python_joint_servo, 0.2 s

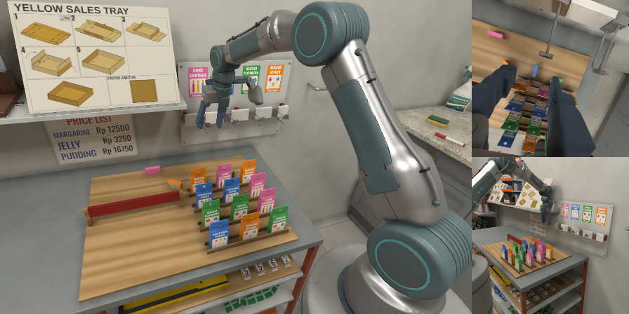R joints -3 41 75 -1 54 -167, 725 37 1055, 17 -1 -99, -16 -99 -2, 58. Torso joints 223. Base. Camera -40 434 1507, 69 -44 -57, -49 -87 7
arm.servo_j([-0.059, 0.712, 1.311, -0.020, 0.944, -2.911])
arm.gripper.move(0.058)
torso.move(0.223)
base.move(0.000, 0.000, 0.000)

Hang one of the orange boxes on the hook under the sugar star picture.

arm.servo_j([-0.085, 0.647, 1.461, -0.029, 0.869, -2.879])
arm.gripper.move(0.068)
